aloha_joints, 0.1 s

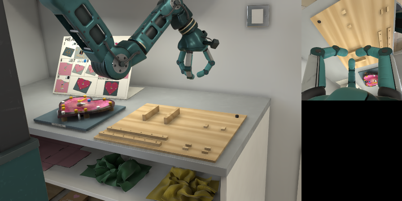R joints 15 24 102 -20 -92 -155, 516 -156 1035, -1 1 -100, -68 73 1, 23, tips 0 -20 137, 17 10 137, -17 10 136. Torso joints 800. Base. Camera -411 -641 1314, 77 55 -32, 56 -82 -7
[0.265, 0.427, 1.786, -0.341, -1.604, -2.704, 0.15, 0.000, -0.020, 0.137, 0.017, 0.010, 0.137, -0.017, 0.010, 0.136, 0.800, 0.000, 0.000, 0.000]

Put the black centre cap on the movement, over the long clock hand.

[0.304, 0.425, 1.781, -0.324, -1.574, -2.731, 0.15, 0.000, -0.020, 0.136, 0.017, 0.010, 0.137, -0.017, 0.010, 0.136, 0.800, 0.000, 0.000, 0.000]
